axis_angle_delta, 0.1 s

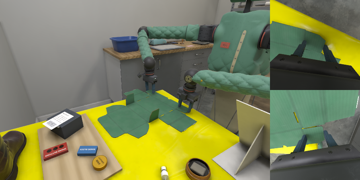R 637 -300 771, 0 9 -100, 0 -100 -9, 59. L 637 7 770, 0 -9 -100, 0 100 -9, 59. Base. Camera 1334 440 1267, -54 -72 -44, -80 60 -1

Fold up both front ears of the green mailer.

right position: -0.1 0.9 2.0; rotation: 0.98 -0.09 0.20 0.6; gripper: 5.6
left position: -0.1 -0.8 2.1; rotation: -1.00 -0.02 -0.09 0.8; gripper: 5.6
base: 0.0 0.0 0.0
